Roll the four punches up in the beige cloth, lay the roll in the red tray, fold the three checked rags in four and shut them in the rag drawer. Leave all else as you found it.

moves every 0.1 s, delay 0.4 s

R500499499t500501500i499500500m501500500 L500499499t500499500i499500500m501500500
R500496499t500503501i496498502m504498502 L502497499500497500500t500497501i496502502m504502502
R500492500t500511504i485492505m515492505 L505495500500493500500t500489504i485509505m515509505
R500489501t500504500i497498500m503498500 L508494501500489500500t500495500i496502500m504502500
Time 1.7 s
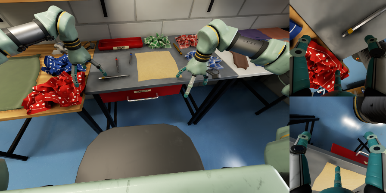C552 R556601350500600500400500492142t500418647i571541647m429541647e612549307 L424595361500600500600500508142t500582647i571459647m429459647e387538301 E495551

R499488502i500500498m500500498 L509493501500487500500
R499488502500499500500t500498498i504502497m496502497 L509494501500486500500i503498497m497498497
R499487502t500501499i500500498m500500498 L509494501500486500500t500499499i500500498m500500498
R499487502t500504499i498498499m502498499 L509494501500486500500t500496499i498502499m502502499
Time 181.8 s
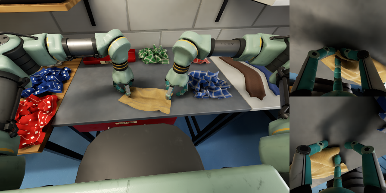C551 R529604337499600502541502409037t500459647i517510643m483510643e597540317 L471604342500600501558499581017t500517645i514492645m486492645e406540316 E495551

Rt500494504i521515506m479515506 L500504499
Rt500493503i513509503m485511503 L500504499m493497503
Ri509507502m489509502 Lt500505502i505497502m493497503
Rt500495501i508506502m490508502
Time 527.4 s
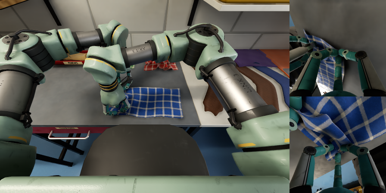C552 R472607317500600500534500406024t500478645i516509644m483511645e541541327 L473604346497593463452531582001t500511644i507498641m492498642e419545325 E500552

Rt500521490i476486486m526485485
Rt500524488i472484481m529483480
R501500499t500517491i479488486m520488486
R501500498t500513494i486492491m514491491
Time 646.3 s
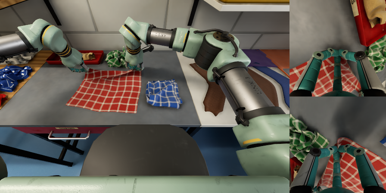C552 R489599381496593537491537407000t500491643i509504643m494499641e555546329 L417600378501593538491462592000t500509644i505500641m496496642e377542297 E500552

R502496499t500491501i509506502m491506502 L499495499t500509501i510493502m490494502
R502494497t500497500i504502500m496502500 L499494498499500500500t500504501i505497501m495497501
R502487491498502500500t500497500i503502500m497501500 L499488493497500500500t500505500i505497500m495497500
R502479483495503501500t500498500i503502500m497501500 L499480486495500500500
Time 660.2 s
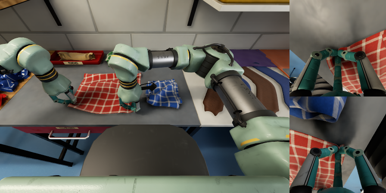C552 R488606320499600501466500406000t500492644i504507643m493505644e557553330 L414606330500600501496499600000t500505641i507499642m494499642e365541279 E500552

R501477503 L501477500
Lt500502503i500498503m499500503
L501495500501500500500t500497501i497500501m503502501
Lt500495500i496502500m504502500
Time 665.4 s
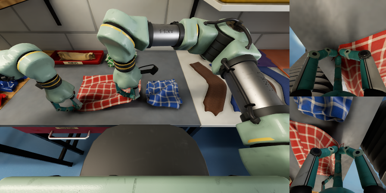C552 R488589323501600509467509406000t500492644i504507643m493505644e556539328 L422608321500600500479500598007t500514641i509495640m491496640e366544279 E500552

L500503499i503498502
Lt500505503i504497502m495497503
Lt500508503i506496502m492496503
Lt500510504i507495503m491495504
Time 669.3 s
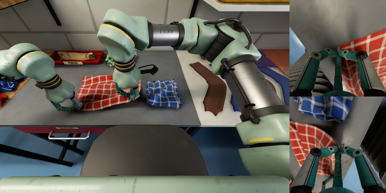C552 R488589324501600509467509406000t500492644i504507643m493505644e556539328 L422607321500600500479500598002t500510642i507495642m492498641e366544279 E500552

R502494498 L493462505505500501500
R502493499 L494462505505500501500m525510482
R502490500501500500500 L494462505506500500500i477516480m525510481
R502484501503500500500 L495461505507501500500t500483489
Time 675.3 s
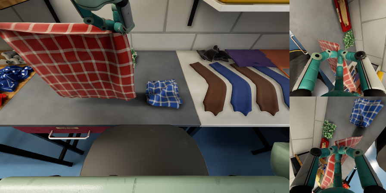C552 R487524319500577564479563425000t500491644i503506643m493505644e554486298 L414524320501577564482437576001t500508642i504493641m491503641e364521258 E500552

R500511473 L502510474
R500513476 L502513477
R501516486 L502516487
R502520497499501500500 L502519498
R502522507498501500500 L501522508498500501500
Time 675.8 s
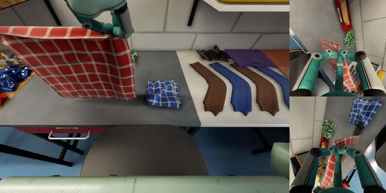C552 R486526314501576565478563426000t500491644i503506643m493505644e552485297 L414526314501577564481437575001t500508642i504493641m491503641e363523256 E500552

R502524514497500500500 L501524514
R502525517 L500524517497500500500
R502525519497500500500 L501524519
R502523519 L501523519498500500500
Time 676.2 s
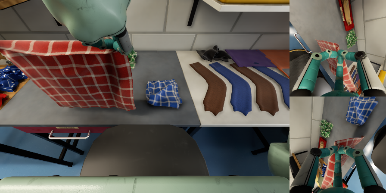C552 R486532312501577564478563425000t500491644i503506643m493505644e551487300 L414532313501577564481437575001t500508642i504493641m491503641e361527255 E500552

R502521519498500500500 L501522520498500500500
R502520520498500500500 L501520520
R502520520 L501519521498499500500
R502520521498500500500 L501519521
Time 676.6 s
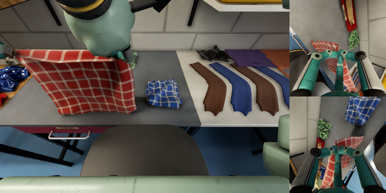C552 R486540317501579562478560424000t500491644i503506643m493505644e551493306 L414540318501579562481439577001t500508642i504493641m491503641e361530257 E500552

R502519522 L501518522498500501500
R502518522498500500500 L501518522
R502518523 L501518523499500500500
R502518523498500500500 L501518523499500500500
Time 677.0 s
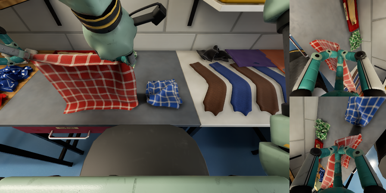C552 R486547324501580560478559422000t500491644i503506643m493505644e553499311 L414547325501580560481441579001t500508642i504493641m491503641e361532260 E500552

R502518523e503521513 L501517524499500500500
R502517524498500499500e503521513 L500517524498500500500
R502517524 L501517524
R502517524498500500500 L501517524498499500500
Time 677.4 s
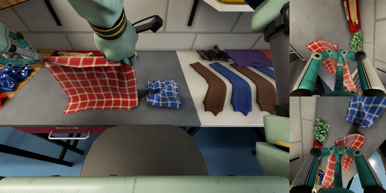C552 R487553332501581558478557421000t500491644i503506643m493505644e554504314 L415553333501581558482443580001t500508642i504493642m491503641e361534263 E500552

R502517523 L501517523
R502517523498500500500 L500516523498500500500
R502516523 L501516523
R502516524498501500500 L500516524498500500500
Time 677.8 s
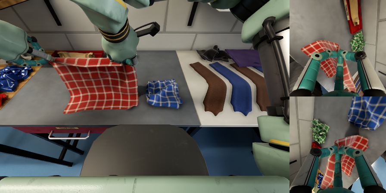C552 R487559339501582557478556420000t500491644i503506643m493505644e555510318 L415559340501582557482444581001t500508642i504493642m491503641e362534267 E500552

R502516524 L501517524
R502517524498500500500 L501516524498500501500
R502516524498500500500 L501516524498500501500
R502516524498500500500 L500516524
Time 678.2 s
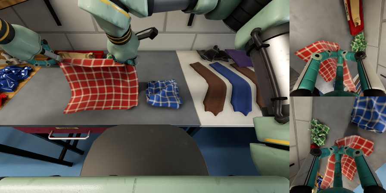C552 R487564347501584555478554419000t500491644i503506643m493505644e556516321 L415564348501584555481446582001t500508642i504493641m491503641e364535272 E500552

R502515524498500500500 L500516524498499500500
R502516524498500500500 L500516524498499500500
R502514523498500500500 L500514523498500500500
R502510517 L500510517
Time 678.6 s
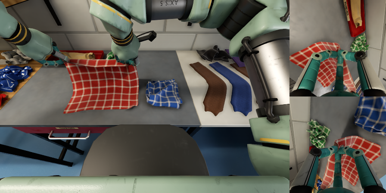C552 R487570355501585553478552417000t500491644i503506643m493505644e557521323 L415570356500585553482448584001t500508642i504493641m491503641e366536277 E500552

R502505509
hold
hold
hold
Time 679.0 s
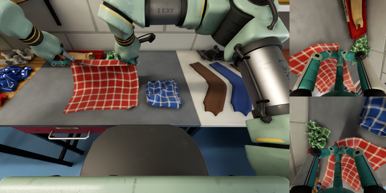C552 R487575362501586550478549416000t500491644i503506643m493505644e556525324 L415575364500586550482451585001t500508642i503493641m491503641e369537282 E500552

R502502508 L501501507
R502504516 L502503515
R502505523 L502505522
R502506525 L502506524
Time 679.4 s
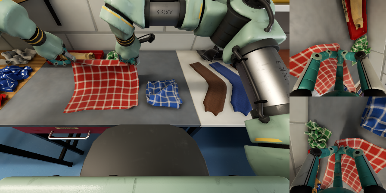C552 R487575363501586550478549416000t500492644i503506643m493505644e556526325 L415575364501586550482451585001t500508642i503493641m491503641e369537283 E500552

R502505525 L502506524e512498518
R502505525 L502505523
R502505525500499501500 L502505523500499501500
R502505524 L502505522
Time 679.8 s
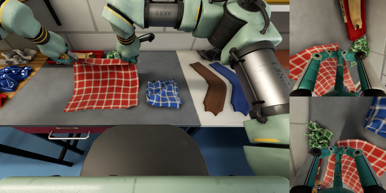C552 R487577369501587550478549416000t500492644i503506643m493505644e556528325 L415577370501586550482451585001t500508642i503493641m491503641e371537287 E500552

R502504517 L502504516
hold
hold
hold
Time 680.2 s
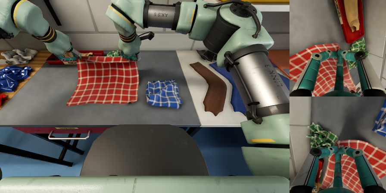C552 R487579378500587550478549415000t500492644i503506643m493505644e554531326 L416579378500587550481451585001t500508642i503493641m491503641e375537292 E500552

L501498499
hold
hold
R501499492497500500500 L501498491497501500500
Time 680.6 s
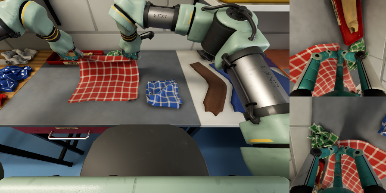C552 R487580380500587550478549415000t500492644i503506643m493505644e554532326 L416580380500587550481451585001t500508642i503493641m491503641e376537293 E500552

R501498484494500499500 L501498482494501499500
R501498477492500499500 L501498475492501499500
R501498475492500499500 L501499473491500499500
R501500475492500500500 L502500474491500500500
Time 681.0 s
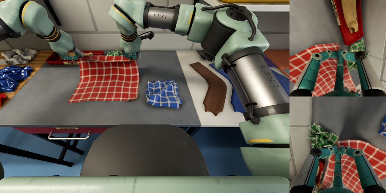C552 R487580380500587549478548415000t500492644i503506643m493505644e554532326 L416580380500587550482451585001t500508642i503493641m491503641e376537293 E500552

R501501476492501500500 L502501475492500500500
R501503477492501500500 L502502476492500500500
R501505477492500500500 L501505476492500500500
R501508477492500500500 L501508477492500500500
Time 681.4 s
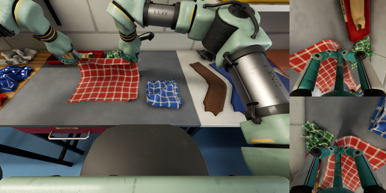C552 R487580372501591542479541411000t500492644i503506643m493505644e554530326 L416580372501591541482459590001t500508642i503493642m491503641e375536291 E500552

R501511478493500500500 L501511478493500500500i479517480
R501514479493500500500 L501513478493500500500
R501516479493500500500 L501515478493500500500
R501516479493500500500 L501516478493500500500
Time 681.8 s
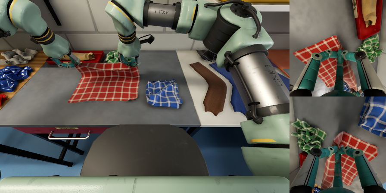C552 R487582365501594533478533408000t500492644i503506643m493505644e555531326 L416582364501594533482468593001t500508642i503493642m491503641e373535289 E500552

R501516479493500500500 L501516478493500500500
R501515479493500500500 L501516478493500500500
R501515478492500500500 L501515478492500500500
R500514477492500500500 L501514477492500500500
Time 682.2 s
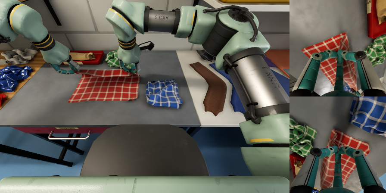C552 R487587358501597526478525406000t500492644i503506643m493505644e555534327 L416587357501597526482475595001t500508642i503493642m491503641e372537287 E500552

R500514476492500500500e499517503 L501513476492500501500
R500514476492500500500 L501513476492500501500
R500514477492500500500 L501514477492500500500
R500514480492500500500 L501514480492500500500
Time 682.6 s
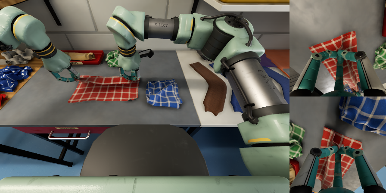C552 R487593351501598518478517404000t500492644i503506643m493505644e556537328 L416593350501598517482483597001t500508642i503493642m491503641e370539286 E500552

R500513483493500500500 L501513483493500500500
R499512486494500500500 L501511485494500500500
R499511488495500500500 L501511487495500500500
R498511489496500500500 L501510488496500500500
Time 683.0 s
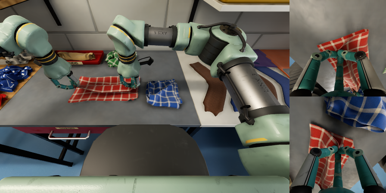C552 R487598343501600509478509403000t500492644i503506643m493505644e556543328 L416598342500600509482492598001t500508642i503493642m491503641e369540285 E500552

R498511490497500500500 L501510490497500500500
R497510492 L501509491498500500500
R497509494498500501500 L501509493498500500500
hold
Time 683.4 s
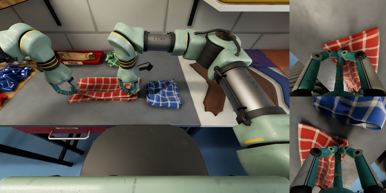C552 R486602339501600502478503403000t500492644i503506643m493505644e555546329 L416602338500600502482498598001t500508642i503493642m491503641e369542284 E500552

R499503498
R500500499500500500500 Lt500482488
hold
hold
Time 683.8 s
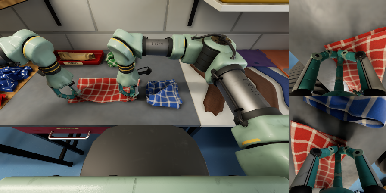C552 R485606337500600500478500402000t500492644i503506643m493505644e555549329 L416605336500600500482500598001t500508642i503493642m491503641e368543284 E500552

hold
Rt500520487i479484481m525485479 Lt500484490i481516483m523509483
R501499499t500510495i490490492m514491491 L501500499t500493497i492510494m512503494
R501500499t500497501i505499501m498500500 Lt500506503i507501503m497494503
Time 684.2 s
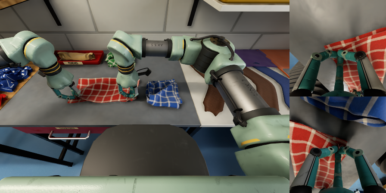C552 R484606337500600500478500402000t500492644i503506643m493505644e554549329 L416606336500600500482500598001t500508642i503493642m491503641e368543284 E500552

Rt500492503i511503504m493504503 L501499498t500511504i513497505m491491505
R501501499t500491503i512502504m491504503 Lt500512504i515497505m490489505
Rt500493502i510503503m493504502 Lt500507502i510496503m494488504
R501501499t500497501i504501502m497501501 L501499499i503498501m499494502
Ri503501501m499501500 L501500499m501498500
R501500499t500496500i504502501m497502500 L500501499t500502500i501499500m499499500
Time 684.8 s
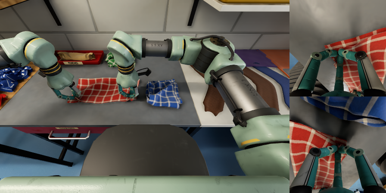C552 R484606337500600500478500402009t500487646i509507645m490506645e554550329 L416606335500600500482500598012t500515646i511493645m486498645e368544284 E500552

Ri505503501 L500501499
Rt500495500i506503501 Lm498499500
Rt500497501m498501501 Lt500502500m498499500
Rt500495501i507504502m496502501 L500500499t500505500i503498500m496497500
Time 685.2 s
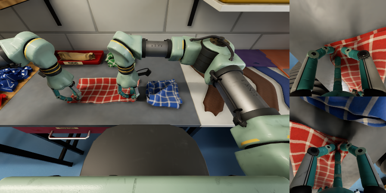C552 R484606337500600500478500402016t500484647i514508646m486508646e554550329 L417606335500600500482500598023t500519647i517490647m483490647e368544284 E500552

Ri507504502 Lt500506501m495496500
Rm496503501 L500500498t500506501i504498500
Rm497502501 Lt500505501m496497501
Rt500496500i507504501m495503500 Lt500508501i506497500m494496501
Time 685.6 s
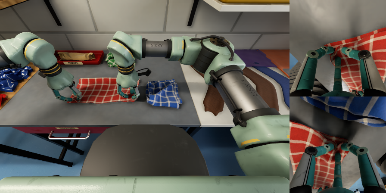C552 R484606337500600500478500403023t500479646i517509646m483510646e554550329 L416606335501600500482500598026t500521646i518490647m482490646e368544284 E500552

R501500499 L499499499i503498500
Rt500495500i509505501m494503500 Lt500510501i504498500m492495501
L499500498
Rt500495500i509505501m494503500 Lt500510500i504498500m492495500
